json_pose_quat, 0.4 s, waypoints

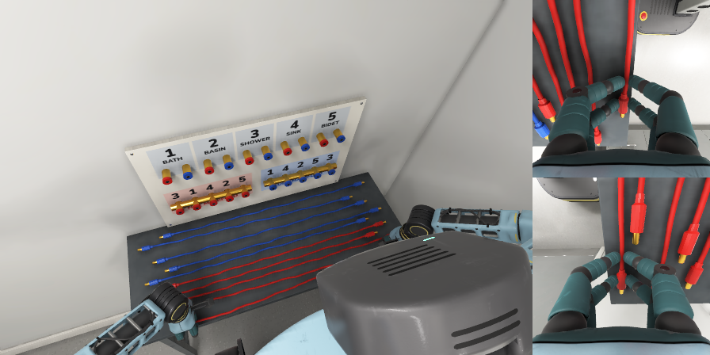R 292 -370 16, 0 0 -100, 100 1 0, 2, tips 19 -8 132, 19 10 132, -19 12 131, -19 -11 131. L 281 301 12, -1 0 -100, -100 -1 1, 2, tips 19 16 129, 19 -3 125, -19 -9 127, -19 15 129. Base. Camera 53 144 970, 55 -18 -82, -29 -96 1
{"right": {"position": [0.292, -0.370, 0.016], "rotation": [0.000, -0.705, -0.710, -0.002], "gripper": 0.002, "thumb": [0.019, -0.008, 0.132], "index": [0.019, 0.010, 0.132], "middle": [-0.019, 0.012, 0.131], "ring": [-0.019, -0.011, 0.131]}, "left": {"position": [0.281, 0.301, 0.012], "rotation": [0.004, 0.712, -0.702, -0.003], "gripper": 0.002, "thumb": [0.019, 0.016, 0.129], "index": [0.019, -0.003, 0.125], "middle": [-0.019, -0.009, 0.127], "ring": [-0.019, 0.015, 0.129]}, "base": [0.000, 0.000, 0.000]}

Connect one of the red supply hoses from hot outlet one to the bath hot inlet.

{"right": {"position": [0.296, -0.369, 0.050], "rotation": [0.000, -0.705, -0.709, 0.001], "gripper": 0.000, "thumb": [0.019, 0.018, 0.116], "index": [0.019, -0.026, 0.107], "middle": [-0.019, -0.021, 0.110], "ring": [-0.019, 0.022, 0.110]}, "left": {"position": [0.288, 0.300, 0.049], "rotation": [0.001, 0.714, -0.700, 0.001], "gripper": 0.000, "thumb": [0.019, -0.004, 0.120], "index": [0.019, 0.014, 0.115], "middle": [-0.019, 0.014, 0.114], "ring": [-0.019, -0.017, 0.112]}}
